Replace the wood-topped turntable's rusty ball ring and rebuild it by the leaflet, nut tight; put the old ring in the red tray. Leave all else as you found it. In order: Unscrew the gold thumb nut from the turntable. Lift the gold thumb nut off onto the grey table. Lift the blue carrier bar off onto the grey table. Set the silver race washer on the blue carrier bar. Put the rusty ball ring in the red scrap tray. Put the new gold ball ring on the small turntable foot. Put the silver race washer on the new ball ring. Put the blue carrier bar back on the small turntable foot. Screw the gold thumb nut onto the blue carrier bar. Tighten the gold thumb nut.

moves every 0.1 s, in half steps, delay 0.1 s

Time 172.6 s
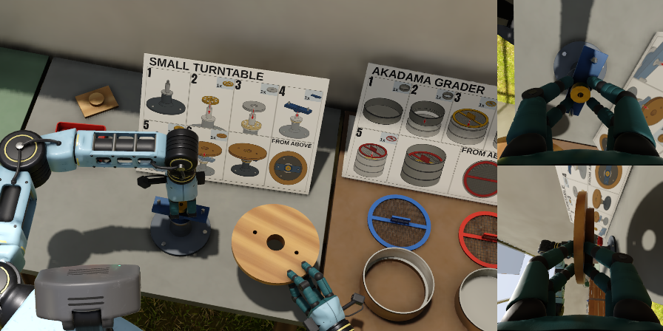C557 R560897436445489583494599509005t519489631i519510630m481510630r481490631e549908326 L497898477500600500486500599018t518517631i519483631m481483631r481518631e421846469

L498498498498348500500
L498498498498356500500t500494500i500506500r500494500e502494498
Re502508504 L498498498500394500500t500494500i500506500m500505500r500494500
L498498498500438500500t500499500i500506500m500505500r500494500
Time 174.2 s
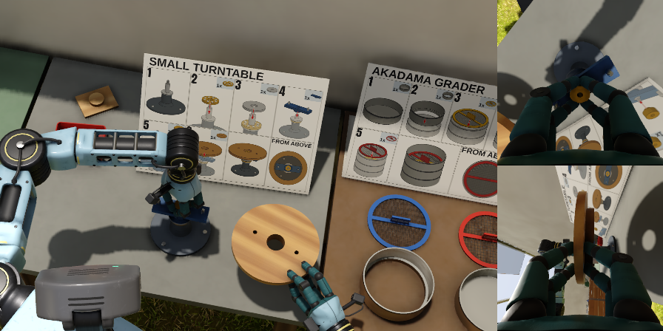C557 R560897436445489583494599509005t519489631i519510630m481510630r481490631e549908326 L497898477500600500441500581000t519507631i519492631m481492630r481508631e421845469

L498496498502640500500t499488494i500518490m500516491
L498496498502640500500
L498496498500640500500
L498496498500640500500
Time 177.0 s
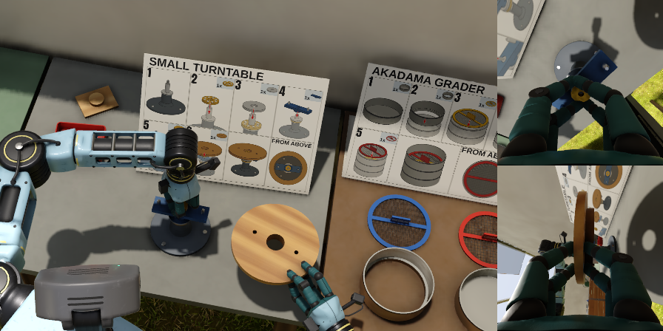C557 R560897437445489583494599509005t519489631i519510630m481510630r481490631e549908326 L497898477500600500548500412000t521497626i519489632m481499627r481509632e420847469

L500498494500526500500
L500498494500538500500r500479489
L500498494500550500500i500525487
L500498494500562500500t497497499
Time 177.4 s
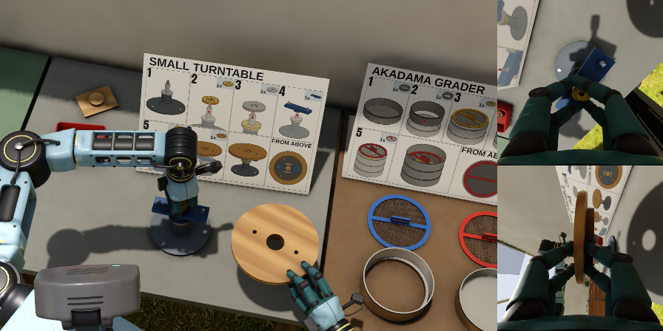C557 R560897437445489583494599509005t519489631i519510630m481510630r481490631e549908326 L497898478500600500536500407000t521496626i519488633m481500627r481507631e420847469

L500498494500564500500
L502498494500556500500
L503500492500544500500i500528487m500507496r500474487
L503502492500534500500
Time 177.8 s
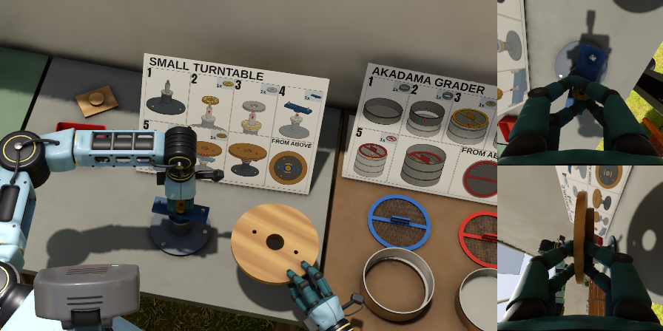C557 R560897437445490583494599509005t519489631i519510630m481510630r481490631e549908326 L496898478500600500506500400000t522494626i519487633m481504626r481511633e420847469

L500502494500528502500t497498499r500474487
L500504496500524502500
L500504494500526502500
L500504494500536500500
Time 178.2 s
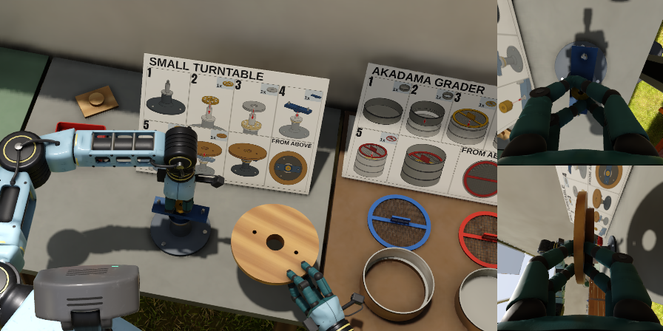C557 R560897436445489583494599509005t519489631i519510630m481510630r481490631e549908326 L497897477500600500488500401000t521495626i519489633m481504625r481511633e421847469

L500506496500550500500
L500506496500560500500
L498508496500566502500
L498508498500568502500
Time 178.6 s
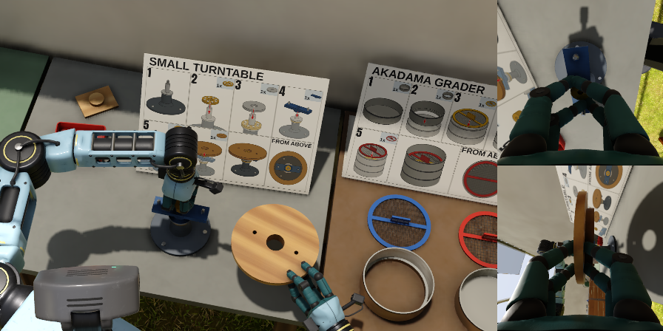C557 R560897436445489583494599509005t519489631i519510630m481510630r481490631e549908326 L497897477501600501464501407000t521495626i519488634m481504625r481511633e421847469

L498508498500568502500
L498508498500568502500
L498508496498568502500
L498508496498568500500
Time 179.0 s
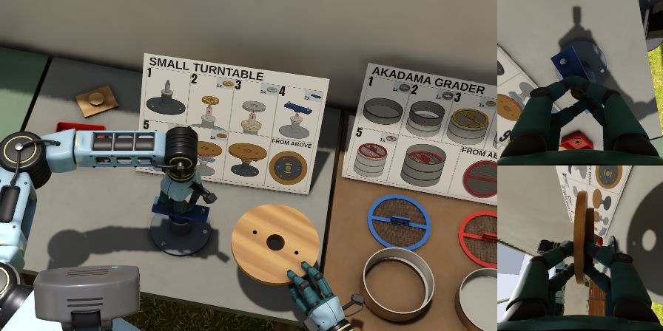C557 R560897436445489583494599509005t519489631i519510630m481510630r481490631e550908326 L497897477500600501437501423000t520495626i519489633m481505625r481511633e421847469

L498508498500566500500i500526487m500504498r500474487
Re500502504 L496508496500548502500i500527486m500506497r500475487e500496500
L496508496500528502500m500506497
hold
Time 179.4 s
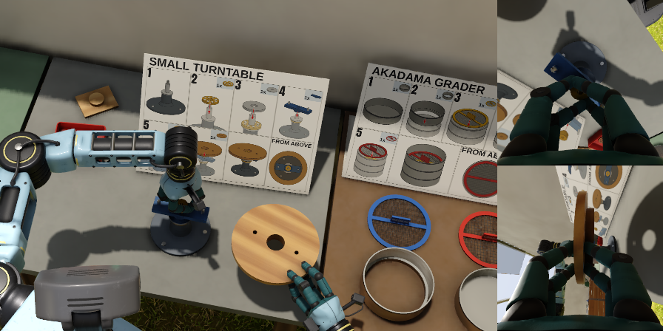C557 R560897436445489583494599509005t519489631i519510630m481510630r481490631e550908326 L497897477501600500413501450000t520495626i519489633m481504625r481509633e420847469

hold
hold
hold
L498500498500500500500
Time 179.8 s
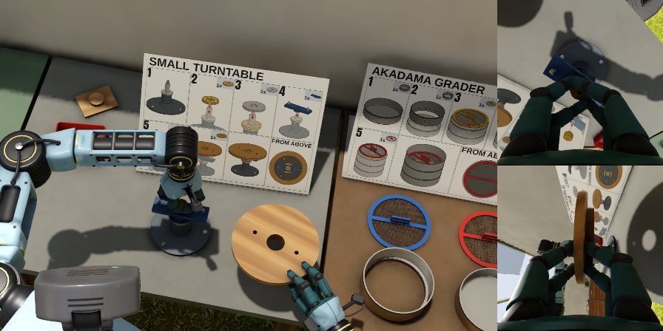C557 R560897436445489583494599509005t519489631i519510630m481510630r481490631e550908326 L497897477500600500410500457000t520495626i519488634m481504625r481511633e421846469

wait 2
L498500498
L498498498
hold
Li500526486m500506497
Lt499498498r500475486
Lm500505497
Lt499502499i500520489m500501498r500480489
Lt499514502i500505495m500488502r500495495
Lt499526505i500489499m500475505r500511499
